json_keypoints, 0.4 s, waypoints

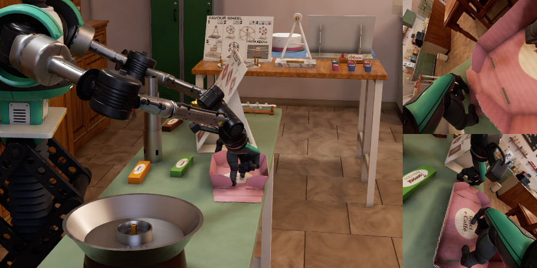R 552 -121 856, 2 1 -100, 46 89 2, 36, tips 15 12 113, 15 82 115, 6 44 74, -10 40 66, -21 39 60. L 553 91 853, -20 30 -93, -96 -24 13, 17, tips 17 -25 106, 17 -70 109, 6 -44 74, -10 -40 66, -21 -39 60. Camera 351 -1726 1454, 6 96 -28, 100 -6 0
{"right": {"points": [550.1, -122.9, 975.6, 539.4, -146.0, 855.0, 564.9, -96.4, 856.2], "thumb": [14.6, 12.0, 112.5], "index": [15.1, 82.2, 114.9], "middle": [5.8, 43.6, 74.2], "ring": [-9.7, 40.4, 65.6], "little": [-21.4, 39.2, 60.0]}, "left": {"points": [576.7, 55.3, 964.8, 535.5, 86.8, 855.0, 570.7, 95.5, 850.4], "thumb": [17.2, -25.4, 106.4], "index": [16.6, -70.2, 109.3], "middle": [6.2, -43.6, 74.3], "ring": [-9.9, -40.1, 66.3], "little": [-21.2, -38.9, 59.8]}}

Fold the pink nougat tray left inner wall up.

{"right": {"points": [551.4, -122.1, 957.6, 535.8, -150.1, 837.9, 564.4, -95.3, 837.3], "thumb": [17.3, 11.3, 113.6], "index": [13.7, 92.4, 117.7], "ring": [-9.7, 40.6, 66.5], "little": [-21.3, 39.2, 60.1]}, "left": {"points": [578.7, 38.1, 984.7, 534.8, 66.6, 875.3, 568.8, 76.6, 870.1], "thumb": [17.5, -25.5, 106.5], "index": [17.3, -68.9, 109.0], "middle": [6.1, -43.6, 73.8], "ring": [-9.9, -40.1, 66.5], "little": [-21.0, -38.9, 59.9]}}
